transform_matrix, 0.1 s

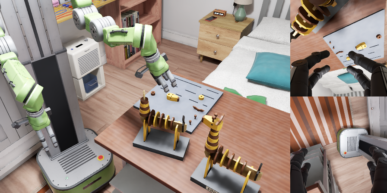R 387 -194 93, -23 0 -97, -97 1 23, 126, tips 18 -74 147, 18 74 147, -18 74 147, -18 -74 147. L 618 278 250, 9 39 -92, -97 22 0, 39, tips 18 28 147, 18 -27 147, -18 -27 147, -18 27 147. Base. Camera 1234 -314 855, -62 48 -62, 63 77 -3
right matrix: -0.007 -0.974 -0.227 0.387 -1.000 0.006 0.003 -0.194 -0.001 0.227 -0.974 0.093; gripper: 0.126; thumb: 0.018 -0.074 0.147; index: 0.018 0.074 0.147; middle: -0.018 0.074 0.147; ring: -0.018 -0.074 0.147
left matrix: -0.206 -0.975 0.088 0.618 -0.895 0.224 0.386 0.278 -0.396 0.001 -0.918 0.250; gripper: 0.039; thumb: 0.018 0.028 0.147; index: 0.018 -0.027 0.147; middle: -0.018 -0.027 0.147; ring: -0.018 0.027 0.147
base: 0.000 0.000 0.000

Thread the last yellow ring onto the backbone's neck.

right matrix: -0.006 -0.974 -0.228 0.387 -1.000 0.006 0.002 -0.194 -0.001 0.228 -0.974 0.093; ring: -0.018 -0.073 0.147
left matrix: -0.290 -0.949 0.126 0.617 -0.871 0.317 0.375 0.325 -0.396 -0.001 -0.918 0.224
